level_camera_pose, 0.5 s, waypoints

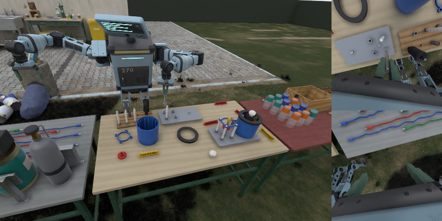R -915 504 996, 0 100 0, -97 0 -23, 110. L 23 591 1024, -1 100 -1, -97 0 23, 11. Base. Camera 833, 3 59 80, 100 -4 0
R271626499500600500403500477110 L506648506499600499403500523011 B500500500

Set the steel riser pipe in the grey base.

L517665506499600500402499479000
